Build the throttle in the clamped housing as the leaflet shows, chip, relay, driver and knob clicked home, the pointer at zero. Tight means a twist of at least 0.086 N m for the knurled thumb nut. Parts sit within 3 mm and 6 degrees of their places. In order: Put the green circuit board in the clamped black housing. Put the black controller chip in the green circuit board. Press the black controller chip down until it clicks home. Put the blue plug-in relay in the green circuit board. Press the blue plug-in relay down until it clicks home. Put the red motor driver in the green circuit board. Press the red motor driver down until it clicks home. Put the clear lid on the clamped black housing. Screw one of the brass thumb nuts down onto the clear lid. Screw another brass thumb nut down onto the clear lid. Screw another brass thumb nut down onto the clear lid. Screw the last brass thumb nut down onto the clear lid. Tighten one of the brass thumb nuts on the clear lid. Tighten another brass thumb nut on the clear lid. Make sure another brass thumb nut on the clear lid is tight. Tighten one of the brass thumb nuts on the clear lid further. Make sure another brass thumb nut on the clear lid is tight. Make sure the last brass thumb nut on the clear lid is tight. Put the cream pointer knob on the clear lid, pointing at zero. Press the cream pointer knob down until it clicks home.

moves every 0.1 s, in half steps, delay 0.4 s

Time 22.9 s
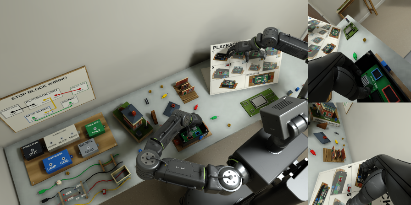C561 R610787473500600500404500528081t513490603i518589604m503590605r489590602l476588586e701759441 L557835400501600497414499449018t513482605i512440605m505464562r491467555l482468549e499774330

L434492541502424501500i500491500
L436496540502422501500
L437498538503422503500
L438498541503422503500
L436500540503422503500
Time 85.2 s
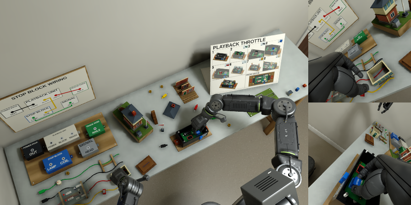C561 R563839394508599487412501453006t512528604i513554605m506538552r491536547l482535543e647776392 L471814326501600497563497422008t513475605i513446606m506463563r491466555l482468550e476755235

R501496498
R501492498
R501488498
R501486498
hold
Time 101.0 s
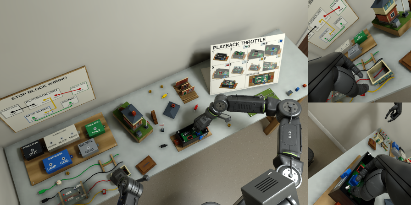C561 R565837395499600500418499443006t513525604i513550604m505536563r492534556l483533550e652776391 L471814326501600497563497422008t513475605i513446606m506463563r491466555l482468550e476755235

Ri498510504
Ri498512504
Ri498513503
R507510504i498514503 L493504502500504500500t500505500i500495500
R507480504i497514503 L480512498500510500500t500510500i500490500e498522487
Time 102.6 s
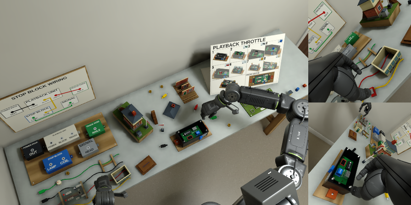C561 R571818405501600500404501471008t513525604i513555605m505536563r492534556l483533550e662770387 L454825321501600498533498406022t513485605i513436606m506463563r491466555l482468550e476766228

hold
hold
hold
L508522502498500499500
L513546506
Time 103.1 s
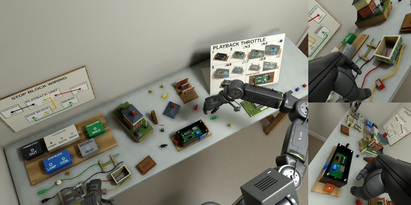C561 R574814409502600500401502485008t513525604i513554605m505536563r492534556l483533550e664769386 L444831319500600500517500401022t513485605i513436606m506463563r491466555l482468550e475769229

L516568509
L515578507
L511572504e493516527
L506558500e494512523
L504536499
hold
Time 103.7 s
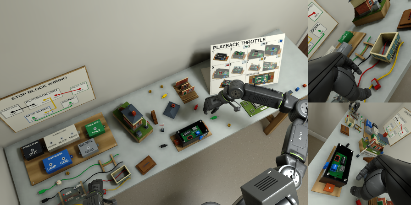C561 R574814409502600500401502485008t513525604i513554605m505536563r492534556l483533550e664769386 L445837320500600499517499401022t513485605i513436606m506463563r491466555l482468550e475770231

hold
hold
hold
Lt500494500i500506500
hold
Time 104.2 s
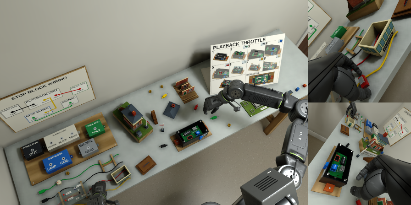C561 R574814409502600500401502484008t513525604i513554605m505536563r492534556l483533550e664769386 L447848321500600499517499401023t513485605i513436606m506463563r491466555l482468550e474772235

Lt500494500i500507500
Lt500494500i500507500
Lt500495500i500507500
Lt500499499i500503499
Lt500494498i501507497m500500499l500499499
Lt501489497i502511496m500500497r500500498l500500498
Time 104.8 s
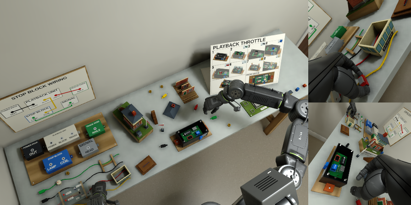C561 R574814410502600500401502485008t513525604i513554605m505536563r492534556l483533550e664769386 L447848321500600499517499401013t513479605i513443606m506463563r491466555l482468550e474772235

Lt501486496i502512496l501500498
Lm500500497r500500497l501500498
Lm500500497l501499498
Lt501488497r500500498
Lm500500497r500500498l500500498
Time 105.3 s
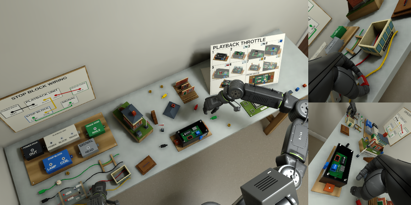C561 R574814409502600500401502484008t513525604i513554605m505536563r492534556l483533550e664769386 L447848321500600499517499401011t513478605i513446605m506463561r491466554l482467549e474772235

hold
Lm500500497r500500498l500500498
hold
L501496498
L503478499m500499498r500499498l500499499
L508458502500502500500
L523438512500506500500
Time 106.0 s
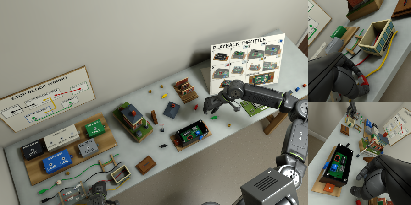C561 R574814409502600500401502484008t513525604i513554605m505536563r492534556l483533550e664769386 L447848321500600499517499401010t513477604i513446605m506463556r492467550l482467545e474772235

L542428524500514500500
L567420541500522500500
L587416556500528500500e497468522
L605420566500534500500e495464541
L614424571501540498500e495462555
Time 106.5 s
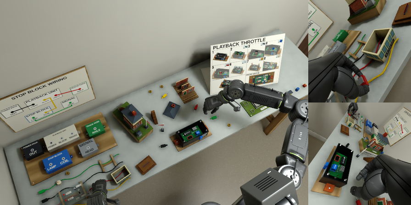C561 R574814409502600500401502484008t513525604i513554605m505536563r492534556l483533550e664769386 L448843321500600499516499401011t513477604i513446605m506462553r492466548l482466543e474771234

L622438576501544498500
L628452578501548498500
L633470582500550500500
L635484582500552500500e502486608
L636494585501552498500e508494616
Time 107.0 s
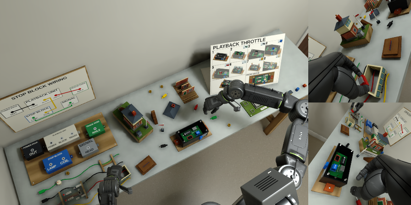C561 R574815410502600500401502485008t513525604i513554605m505536563r492534556l483533550e664769387 L468825334500600499492499400011t513477604i513446605m506462553r492466548l482466543e474765238

L636498585501552498500e515500621
L636500585501552498500e524506626
L637500583503552499500e532514626
L637504583503550499500e542518628
L635508582503548499500e553528629
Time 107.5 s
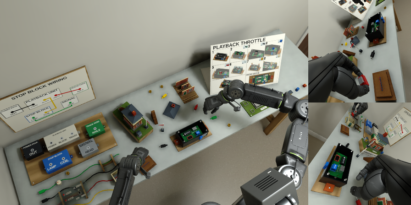C561 R574814410502600500401502484008t513525604i513554605m505536563r492534556l483533550e664769386 L493820350499600499460499408011t513477604i513446605m506462553r492466548l482466543e474760258

L635516582501546498500e565532629
L633524582501542498500
L628530580503538499500
L617538572503532499500
L595548558503524499500e580548583
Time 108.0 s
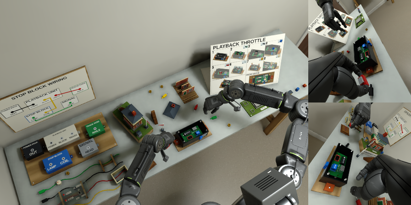C561 R574814410502600500401502485008t513525604i513554605m505536563r492534556l483533550e664769386 L524821370499600499427499432011t513477604i513446605m506462552r492466548l482466543e481762285

L570554542502514501500
L541556524502508501500
L520552511
L506536502
hold
